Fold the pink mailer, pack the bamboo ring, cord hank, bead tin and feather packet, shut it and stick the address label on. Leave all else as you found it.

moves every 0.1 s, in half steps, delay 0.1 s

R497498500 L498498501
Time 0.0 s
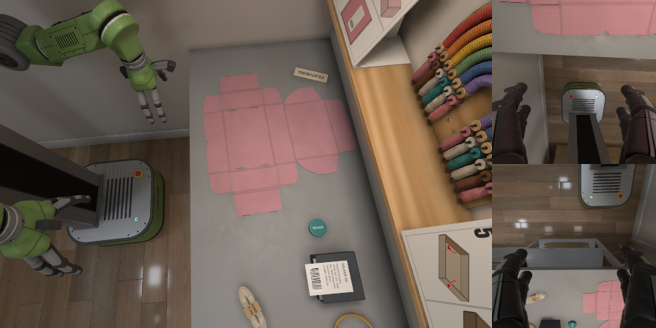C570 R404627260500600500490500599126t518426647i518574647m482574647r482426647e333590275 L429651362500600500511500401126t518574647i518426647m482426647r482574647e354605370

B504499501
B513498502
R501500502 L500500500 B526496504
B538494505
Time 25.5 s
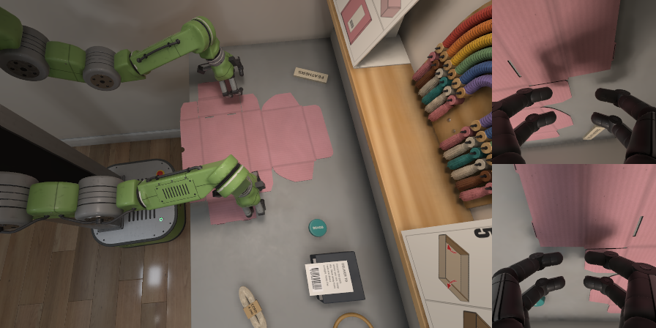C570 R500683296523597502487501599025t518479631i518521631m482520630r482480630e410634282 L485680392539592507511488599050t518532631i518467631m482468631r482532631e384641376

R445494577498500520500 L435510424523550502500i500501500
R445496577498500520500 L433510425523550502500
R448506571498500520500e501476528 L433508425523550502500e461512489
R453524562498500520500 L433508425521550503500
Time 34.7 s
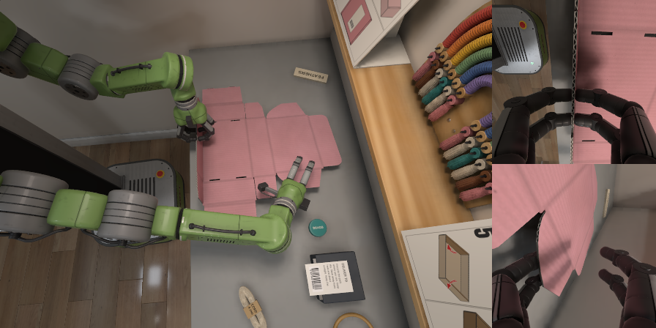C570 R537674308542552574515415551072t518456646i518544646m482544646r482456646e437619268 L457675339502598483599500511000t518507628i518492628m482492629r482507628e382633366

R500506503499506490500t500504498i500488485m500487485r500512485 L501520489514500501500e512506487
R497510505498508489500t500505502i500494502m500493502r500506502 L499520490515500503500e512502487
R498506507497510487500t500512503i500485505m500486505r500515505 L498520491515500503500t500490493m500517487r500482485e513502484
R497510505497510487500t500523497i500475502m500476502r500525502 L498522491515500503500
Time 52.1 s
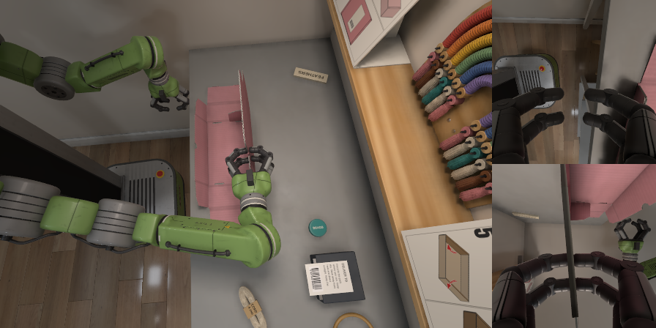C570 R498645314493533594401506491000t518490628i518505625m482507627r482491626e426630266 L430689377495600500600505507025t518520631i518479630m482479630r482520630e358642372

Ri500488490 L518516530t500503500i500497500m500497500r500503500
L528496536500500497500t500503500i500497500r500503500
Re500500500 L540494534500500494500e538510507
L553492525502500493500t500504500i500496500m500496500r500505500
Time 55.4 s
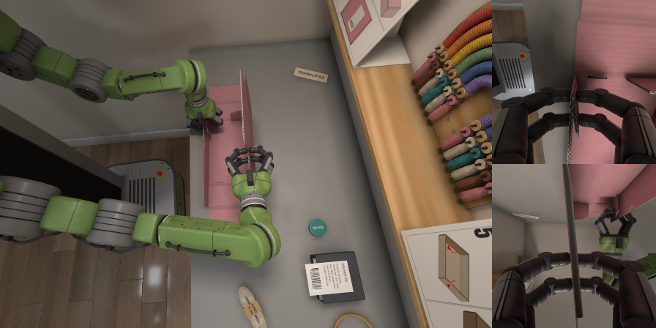C570 R498645314493533594401506491000t519490628i518506625m482507627r482491626e426630266 L461685357501600500600499508002t519508626i518491627m482490627r482513628e385638367

L501502510t500501500i500499500m500499500r500501500
L497502515t500499500i500500499m500501500r500499500
L494500521t500501500m500500499r500500499
L494498524t500502500i500498499m500499499r500502499
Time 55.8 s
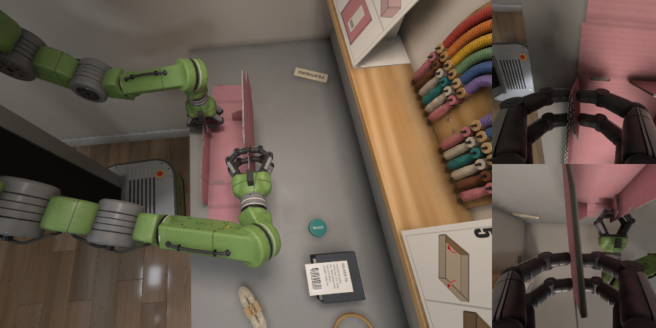C570 R498645314493533594401506491000t519490628i518506625m482507627r482491626e426630266 L461686359500600500600500507003t519509626i518490627m482489628r482513628e385638368

Rt499507496m501488493r501513493 L494498526t500510502i500490501m500491500r500509500
L491498529t500505502i500494502m500495501r500505501
Rr501513493 L488494532t500508503i500491503m500489502r500510502
Ri501487489m501488492r501513493 L486490536t500511502i500489502m500488502r500515502
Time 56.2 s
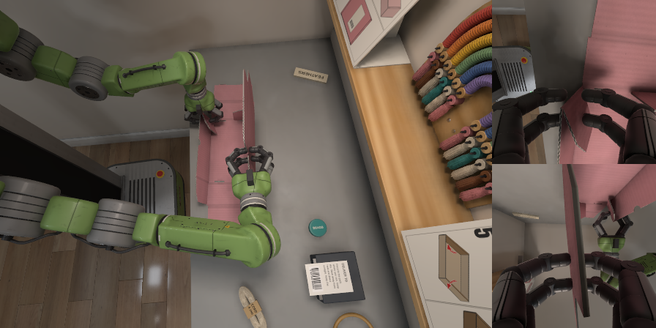C570 R498645314493533594401506491000t518490628i518506625m482507627r482491626e426630266 L459685365500600500600500507018t519517628i518483628m482482629r482520629e383638370

Rm501488492r501513493 L487494543t500516504i500484504m500484504r500523506
Rm501488492 L490500543t500515506i500484507m500486507r500518509
L495500531r500507506
Lr500498502
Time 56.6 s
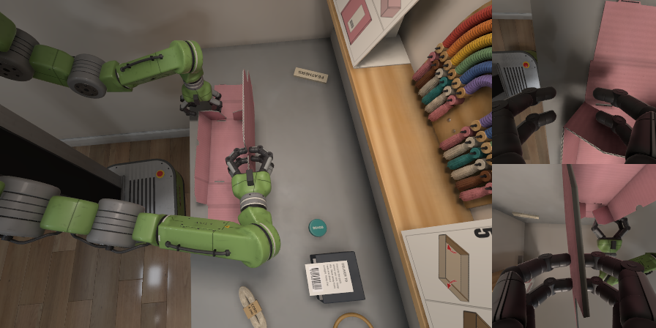C570 R498645314493533594401506491000t518490628i518506625m482507627r482491626e425630266 L457684373500600500600500507053t519534634i518466635m482465635r482541637e382639372

L498500501r500495499
hold
hold
Lt500501501
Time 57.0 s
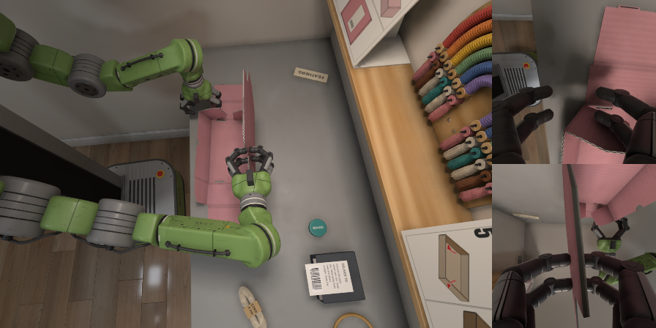C570 R498645314493533594401506491000t518490628i518506625m482507627r482491626e425630266 L457684373500600500600500507055t519535635i518464636m482464636r482537636e381639372

hold
L500490500t500496495i500505494m500505494r500494494
L500472500
L498450501498496501500m500505495
L500434503497490503500i500501499
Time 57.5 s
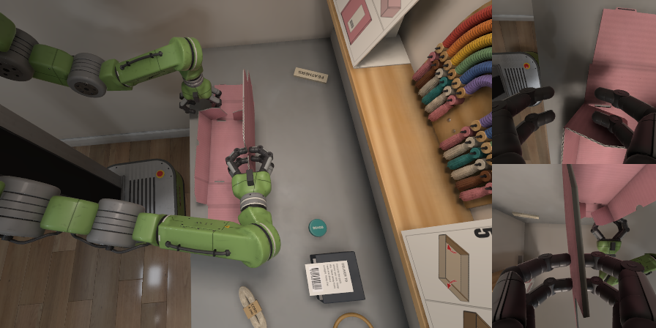C570 R498645314493533594401506491000t518490628i518506625m482507627r482491626e426630266 L457681373500600500600500507047t519532631i518469631m482468631r482531631e382636372

Re501502502 L510432512492476507500t500499501e528434508
Re501504502 L525442529488456513500t500500504i500505499m500505499r500495499e545416519
L536458545483440517500t500502502i500501500m500500501r500500501
L544476557480436517500t500500499i500503499m500502499r500497499
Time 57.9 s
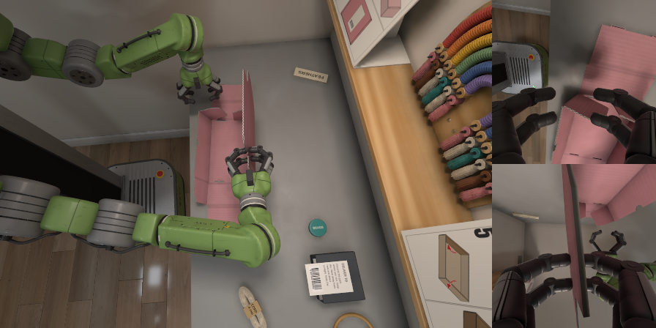C570 R497645314493533594401506491000t518490628i518506625m482507627r482491626e426631266 L460668377495600493595507530044t519531633i518471630m482471630r482529630e390621376

Re503502500 L548488562480436517500t500499497i500498500m500498500r500502500e566442546
L549492563482436516500
L549492563483436517500r500502501
L546492563483436517500e558466558
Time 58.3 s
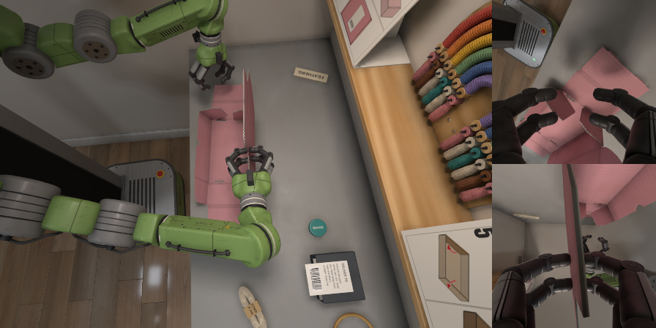C570 R498645314493533594401506491000t518490628i518506625m482507627r482491626e425631266 L470665389489596475570525567044t519531631i518470630m482470630r482530630e404610386

Re503504500 L545498562483436514500e552482558
Re503498500 L544510557483434514500e544498557
R498506494504498502500e503492500 L536530545483434514500e530512551
R497502484510498502500 L521558524482436516500e509526535
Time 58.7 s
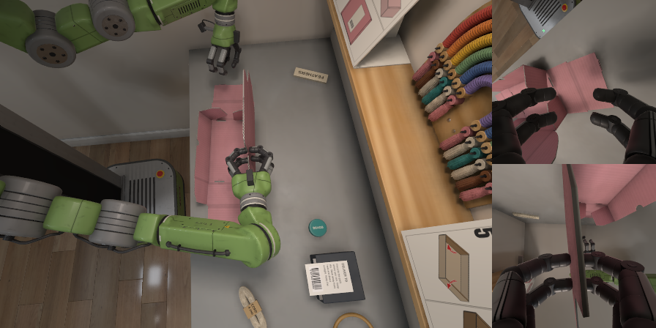C570 R498645314493533594401506491000t518490628i518506625m482507627r482491627e426631266 L480665401493591459530542586045t519531630i518470630m482470630r482531631e413607398

R496498474514498501500e506498492 L505576506486450512500e496540520
R497494469517500501500e506488482 L499578496494472505500
R497492466517500501500e506484482 L498568494
R497488469516500500500r500514491e508486482 L498550494
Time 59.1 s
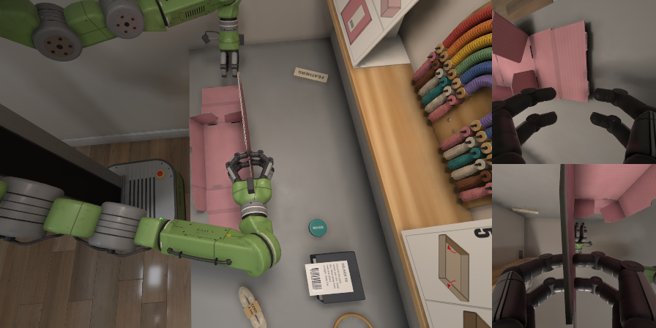C570 R498644309493523597401506492000t518490628i518506624m482506627r482490628e426630262 L482680403499586450500550586045t519531630i518470630m482470630r482531631e413614401

R497490471517500498500i500487491e508492482 L496532495
R497490471517500498500r500515490e510490484
R496492477514498501500e511490485 L495504485
R497494487 L497500466
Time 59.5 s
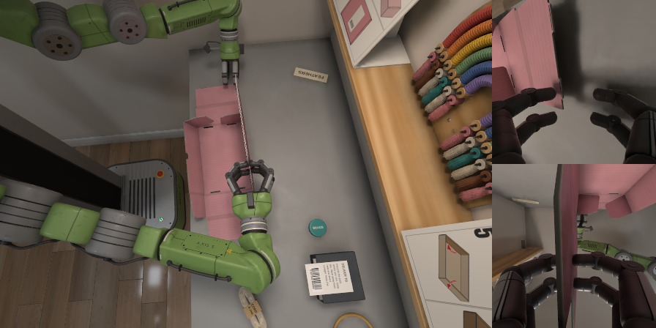C570 R498642304493513599401507492000t518490628i518506624m482506627r482490628e427629259 L482686402500587450501550587045t519531630i518470630m482470630r482531631e413616400

R497498497504500499500 L497500450
L497494450
R497502508497500500500 L496486461
R497504524489500499500 L497482479
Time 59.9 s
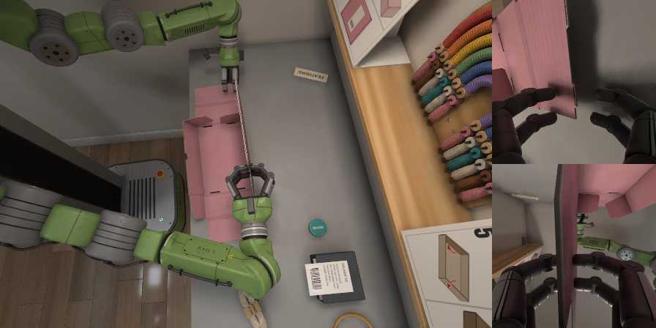C570 R498642303493511599401507492000t518490628i518506624m482506627r482490628e427629259 L482685393500587451501549587045t519531630i518470630m482470630r482531631e410619395

R496506535483500499500 L498482491
R497508539480500498500
R497512539479500500500t501506498i500488492r500515489
R499514538479500500500
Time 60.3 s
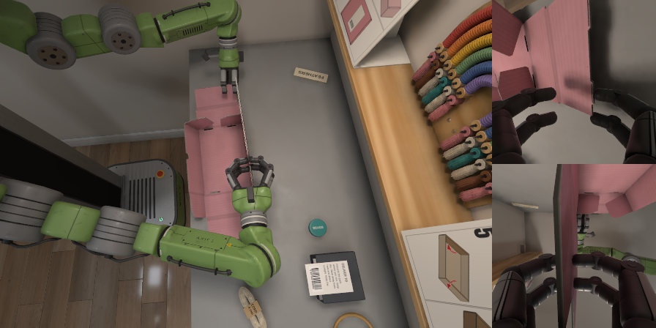C570 R498644310493524597401506491000t518490628i518506624m482506627r482490628e426631263 L482683391500587451501549587045t519531630i518470630m482470630r482531631e410618394

R496512530483500499500t500506497
Lt499499500
Rm500490494 Lt499498500
Ri500488491
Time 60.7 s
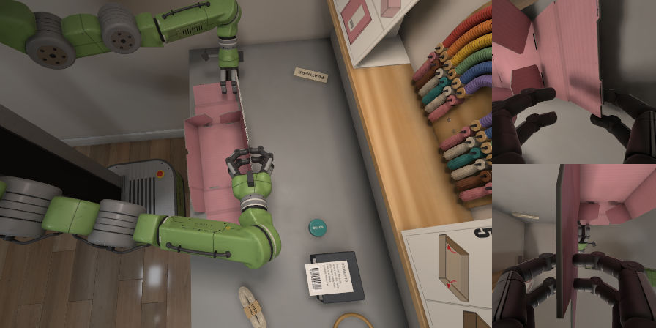C570 R498645314493532594401505491000t518490628i518506624m482506626r482490627e426631265 L481682391500587450501550587046t518532631i518470630m482470630r482531631e410618394

Lt500498500
L498500501500492500500
L496502501500482500500
R495510504 L486504499500480500500
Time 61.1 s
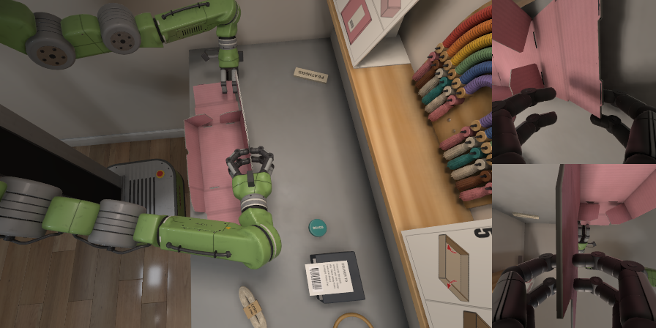C570 R498645314493532594401505491000t518490628i518506624m482506626r482490627e426631265 L482683391503587450496550587044t518530631i518470630m482470630r482531631e408619394

L468502493500488500500
L453498488500492500500
L440498483498492501500t501499500
Rm500490495 L441494480498492501500
